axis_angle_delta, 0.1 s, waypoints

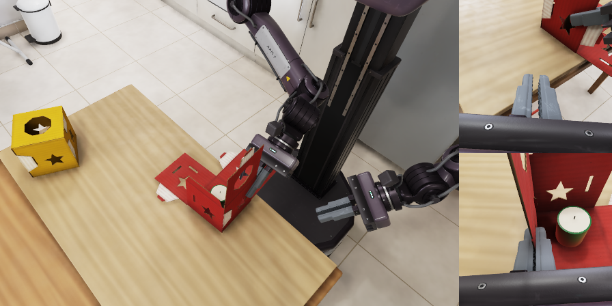R 433 58 839, 82 8 -57, 10 -100 1, 1. L 359 211 846, 68 -54 -50, -62 -78 0, 7. Base. Camera 763 289 1495, -45 -41 -79, -72 70 5

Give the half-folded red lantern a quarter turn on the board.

right position: 0.8 0.5 -0.4; rotation: 0.04 -0.07 -1.00 5.5; gripper: 0.0
left position: 0.1 0.1 -0.1; gripper: 0.8
base: 0.0 0.0 0.0
